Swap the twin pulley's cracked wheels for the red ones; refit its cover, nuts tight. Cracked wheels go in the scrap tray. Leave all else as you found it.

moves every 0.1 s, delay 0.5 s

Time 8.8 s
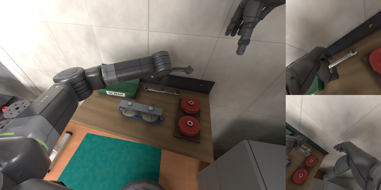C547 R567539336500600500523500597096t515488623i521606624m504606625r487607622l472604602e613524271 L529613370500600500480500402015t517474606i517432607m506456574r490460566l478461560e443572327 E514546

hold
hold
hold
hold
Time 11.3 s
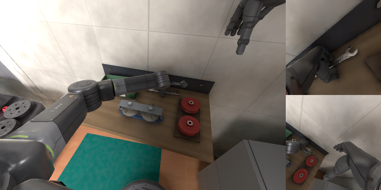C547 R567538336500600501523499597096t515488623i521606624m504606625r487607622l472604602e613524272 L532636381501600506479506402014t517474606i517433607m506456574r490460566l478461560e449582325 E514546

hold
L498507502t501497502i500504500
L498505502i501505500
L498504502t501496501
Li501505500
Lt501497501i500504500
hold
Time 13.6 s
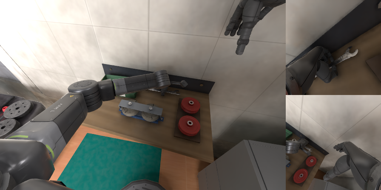C547 R567538336500600500523500597096t515488623i521606624m504606625r487607622l472604602e613524271 L532635381501600505479506402004t518467605i519440608m506456565r490460558l479460553e449582324 E514546

L496462495498501500500t500496498i501507497m500500499r500500499l500500499
L492466494498504500500t500497499i501506498
L480475493499512501500
L466486491499521501500t500497498m500500501r500500501l501500501
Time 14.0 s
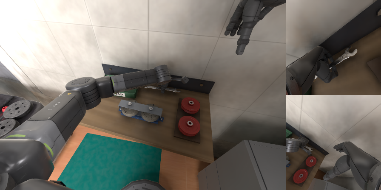C547 R567538336500600500523500597096t515488623i521606624m504606625r487607622l472604602e613524271 L532628380501600504479504402005t518468606i518441608m506456568r490458560l478460554e448580324 E514546

L455495488499529500500m500500501l501500501e454495496
L450498487499533499500i501506497r499500500l501500500e449496491
L447499486500534499500i501505497m500500499e450496487
L448500486500535499500m500500498r500499498l500499498e456496485
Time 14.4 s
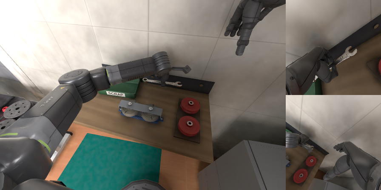C547 R567539336500600500523500597096t515488623i521606624m504606625r487607622l472604602e613524271 L530614378501600502476502403004t518468607i518441609m506456567r490459559l478460554e445573327 E514546

L448501486500535500500
L447501487499536500500t500498498l500500499
L447501486499535500500
L447502485499535500500i501504497m500500501l500500501
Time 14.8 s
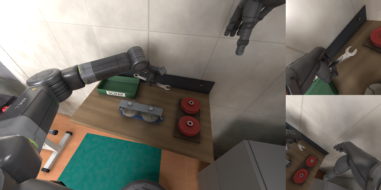C547 R567539336500600500523500597096t515488623i521606624m504606625r487607622l472604602e614524271 L513612373501600501441501420004t518468607i518441609m506456568r490459560l479460554e425571324 E514546

L446502484499536500500r500501501
L445502484499536500500t499498498
L446503483499536500500t499497498i500506497
L448503484499535500500m500500499r500500499
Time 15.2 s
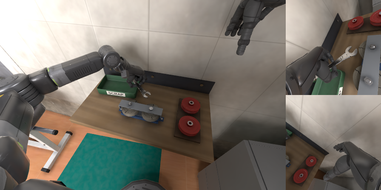C547 R567539336500600500523500597096t515488623i521606624m504606625r487607622l472604602e614524271 L493611368501600501410501455004t518468607i518441609m506456566r490458558l478459553e405570315 E514546

L452505485501532499500i501506497l501500499
L459508487504526498500
L472516490509517497500
L485521493514508495500e484500483
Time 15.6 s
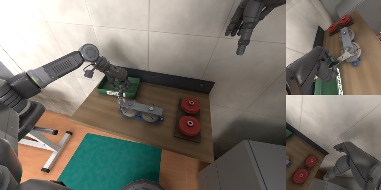C547 R567539336500600500523500597096t515488623i521606624m504606625r487607622l472604602e614524271 L473611361501600501400501501004t518467606i519440608m506456567r490459559l478459554e395570308 E514546

L494522495515503494500e485500483
L497517497513501494500
L499510499
hold
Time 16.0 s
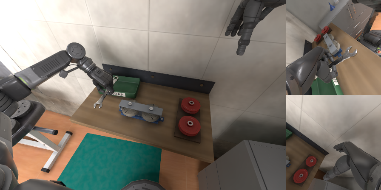C547 R567539336500600500523500597096t515488623i521606624m504606625r487607622l472604602e614525271 L456613356504600504408502540004t517467606i518440609m506456566r490459558l479459553e390570303 E514546

hold
hold
hold
L498501499501500500500
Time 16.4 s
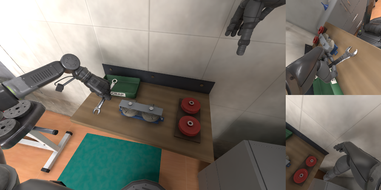C547 R567539336500600500523500597096t515488623i521606624m504606625r487607622l472604602e614525271 L454620355511597523410500544004t517467606i518440609m506456566r490459558l479459553e384571296 E514546

hold
hold
hold
hold
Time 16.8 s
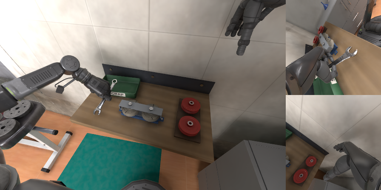C547 R567539336500600500523500597096t515488623i521606624m504606625r487607622l472604602e614525271 L454621355512597523410500544004t517467606i518440609m506456566r490459558l479459553e383571295 E514546

hold
L499502500
hold
hold
